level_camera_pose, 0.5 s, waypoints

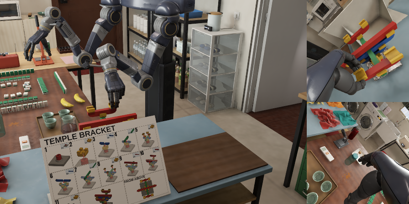R -588 519 1664, 0 100 0, -68 0 -73, 96, tips 15 -12 123, 21 106 124, 4 106 125, -13 107 122, -28 104 102. L -174 633 1332, 1 100 1, -40 0 92, 25, tips 15 -26 124, 24 -66 125, 6 -66 125, -10 -43 56, -22 -41 51. Base. Camera 837, 1 42 91, 100 -1 0
R353630666500600500432500427096t500500500i500500500m500500500r500500500l500500500 L457658583501600501460500592025t500500500i500500500m500500500r500500500l500500500 B500500500

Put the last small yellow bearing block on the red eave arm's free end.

L457658583501600501460500592035t500506500i500495500m500494500l501501501
